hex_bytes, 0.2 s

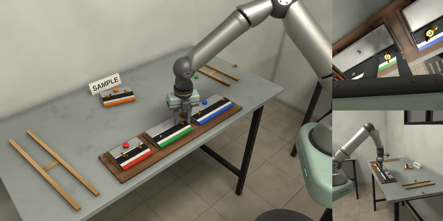R 60 706 862, 0 100 0, 97 0 24, 36. Camera 768, 0 61 79, 100 0 0

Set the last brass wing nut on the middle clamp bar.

82C8247648018018358F3
